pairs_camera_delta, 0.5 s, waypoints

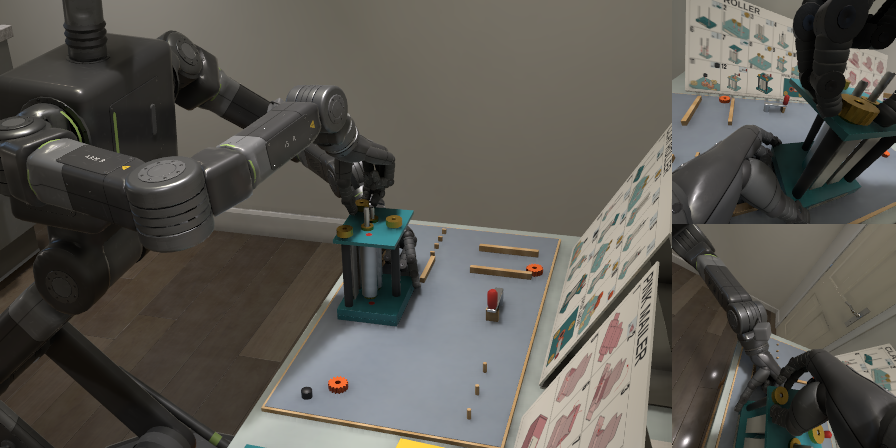R 41 -36 1522, 6 89 45, 66 -38 65, 28, tips 15 25 124, 24 68 125, 6 69 125, -10 40 65, -22 40 58. L 82 91 1579, -20 91 -36, -95 -8 31, 67, tips 16 8 124, 15 -103 125, 6 -45 63, -10 -43 56, -22 -42 51. Base. Camera 821, -6 -89 -45

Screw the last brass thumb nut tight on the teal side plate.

R: position x=+1 y=+0 z=+0 grip=-9 thumb thumb_x=+0 thumb_y=+0 thumb_z=+0 index index_x=+0 index_y=-7 index_z=+0 middle middle_x=+0 middle_y=-8 middle_z=+0 ring ring_x=+0 ring_y=+0 ring_z=+1 little little_x=+1 little_y=-1 little_z=+1 | L: position x=+0 y=+2 z=+1 rotation rx=+0.2 ry=-0.4 rz=+0.4 grip=-15 thumb thumb_x=+0 thumb_y=-27 thumb_z=+3 index index_x=-1 index_y=+19 index_z=+4 middle middle_x=+0 middle_y=+1 middle_z=+0 ring ring_x=+0 ring_y=+0 ring_z=+0 little little_x=+1 little_y=+1 little_z=+1 | base forward=+0 left=+0 turn_left=+0.0
